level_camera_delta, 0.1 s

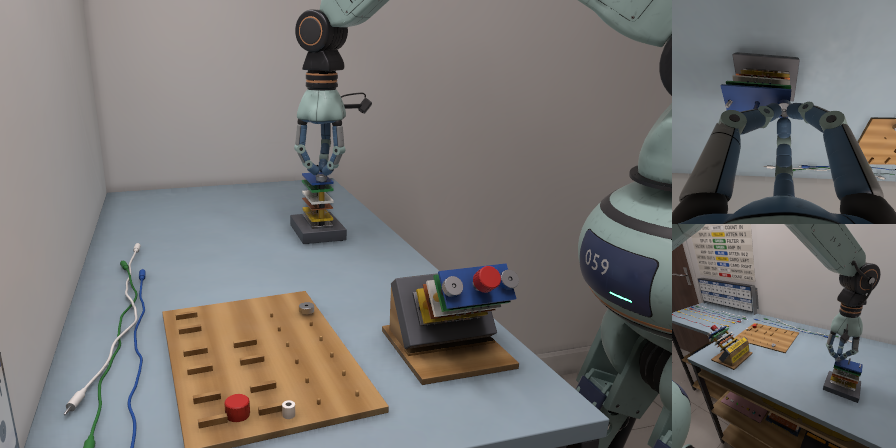R -27 255 1121, -1 100 0, -17 0 -99, 8, tips 0 -12 146, 10 6 146, -11 6 147. Base. Camera 405, 0 32 95, 100 0 0

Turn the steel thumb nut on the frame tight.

R500500500501446500499t500500500i500500501m500500500 B500500500
